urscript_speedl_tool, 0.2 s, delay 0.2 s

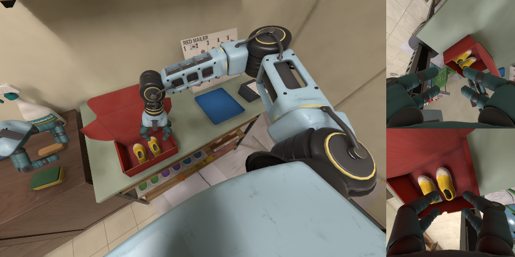R -135 448 275, -13 99 -9, 98 15 16, 43, tips 19 -29 131, 19 30 131, -19 30 131, -19 -30 131. L -372 361 161, 47 88 8, 10 -14 98, 36, tips 19 26 111, 19 -26 111, -19 -26 111, -19 26 111. Base. Head -32 56. Camera 579, 2 82 57, 100 -3 0

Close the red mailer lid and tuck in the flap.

speedl(in_tool([0.136, 0.071, -0.172, 0.43, -0.59, 1.21]), a=5) # right
rq_move(174) # right
set_thumb([0.000, 0.007, -0.004]) # right
set_index([0.000, -0.002, -0.002]) # right
set_middle([0.000, -0.007, -0.002]) # right
set_ring([0.000, 0.007, -0.002]) # right
speedl(in_tool([-0.016, 0.068, 0.013, -0.20, -0.26, -0.52]), a=5) # left
rq_move(172) # left
set_thumb([0.000, 0.000, 0.000]) # left
set_index([0.000, 0.000, 0.000]) # left
set_middle([0.000, 0.000, 0.000]) # left
set_ring([0.000, 0.000, 0.000]) # left
set_base([0.000, 0.000, 0.00])
set_head([0.00, 0.00])
